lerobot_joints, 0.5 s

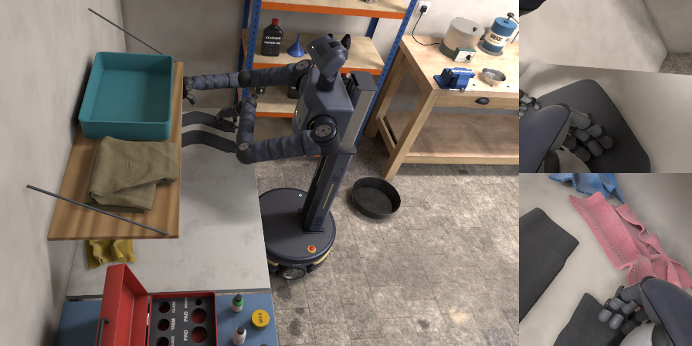R joints 58 28 -48 63 58 -61 -9, 706 -200 816, 0 -1 -100, 87 49 0, 45, tips 15 17 124, 21 76 125, 4 77 125, -13 78 122, -27 79 109. L joints 65 -6 -90 95 28 -79 69, 418 -210 817, 4 -3 -100, -84 54 -5, 45, tips 14 -17 124, 21 -77 126, 4 -77 125, -13 -78 122, -28 -79 109. Torso joints 630. Base. Camera 598 1382 2204, -17 -66 -73, -99 10 13
{"right_j1.pos": 58.0, "right_j2.pos": 27.6, "right_j3.pos": -48.0, "right_j4.pos": 62.7, "right_j5.pos": 57.9, "right_j6.pos": -60.7, "right_j7.pos": -8.6, "right_grip.pos": 47, "right_thumb_x.pos": 15.0, "right_thumb_y.pos": 16.8, "right_thumb_z.pos": 124.4, "right_index_x.pos": 20.8, "right_index_y.pos": 76.3, "right_index_z.pos": 125.1, "right_middle_x.pos": 3.8, "right_middle_y.pos": 76.8, "right_middle_z.pos": 125.2, "right_ring_x.pos": -12.6, "right_ring_y.pos": 77.7, "right_ring_z.pos": 121.5, "right_little_x.pos": -27.4, "right_little_y.pos": 79.5, "right_little_z.pos": 109.4, "left_j1.pos": 64.8, "left_j2.pos": -5.6, "left_j3.pos": -90.3, "left_j4.pos": 94.9, "left_j5.pos": 28.4, "left_j6.pos": -78.8, "left_j7.pos": 69.2, "left_grip.pos": 47, "left_thumb_x.pos": 14.2, "left_thumb_y.pos": -16.8, "left_thumb_z.pos": 124.0, "left_index_x.pos": 21.0, "left_index_y.pos": -76.7, "left_index_z.pos": 125.5, "left_middle_x.pos": 4.3, "left_middle_y.pos": -76.7, "left_middle_z.pos": 125.2, "left_ring_x.pos": -12.6, "left_ring_y.pos": -77.8, "left_ring_z.pos": 122.1, "left_little_x.pos": -27.8, "left_little_y.pos": -79.3, "left_little_z.pos": 109.0, "t1.pos": 630.5, "forward.pos": 0.0, "left.pos": 0.0, "turn_left.pos": 0.0}

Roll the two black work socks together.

{"right_j1.pos": 57.4, "right_j2.pos": 28.0, "right_j3.pos": -47.9, "right_j4.pos": 63.0, "right_j5.pos": 58.0, "right_j6.pos": -60.6, "right_j7.pos": -8.7, "right_grip.pos": 35, "right_thumb_x.pos": 15.0, "right_thumb_y.pos": 21.6, "right_thumb_z.pos": 124.4, "right_index_x.pos": 20.7, "right_index_y.pos": 68.7, "right_index_z.pos": 124.9, "right_middle_x.pos": 3.8, "right_middle_y.pos": 71.7, "right_middle_z.pos": 125.2, "right_ring_x.pos": -12.6, "right_ring_y.pos": 72.7, "right_ring_z.pos": 121.5, "right_little_x.pos": -27.4, "right_little_y.pos": 75.5, "right_little_z.pos": 109.4, "left_j1.pos": 64.6, "left_j2.pos": -5.8, "left_j3.pos": -90.4, "left_j4.pos": 93.9, "left_j5.pos": 28.3, "left_j6.pos": -78.1, "left_j7.pos": 68.9, "left_grip.pos": 35, "left_thumb_x.pos": 15.1, "left_thumb_y.pos": -22.1, "left_thumb_z.pos": 124.4, "left_index_x.pos": 21.0, "left_index_y.pos": -71.7, "left_index_z.pos": 125.5, "left_middle_x.pos": 4.3, "left_middle_y.pos": -71.6, "left_middle_z.pos": 125.1, "left_ring_x.pos": -12.6, "left_ring_y.pos": -70.7, "left_ring_z.pos": 121.1, "left_little_x.pos": -27.9, "left_little_y.pos": -72.2, "left_little_z.pos": 109.1, "t1.pos": 629.8, "forward.pos": 0.0, "left.pos": 0.0, "turn_left.pos": 0.0}
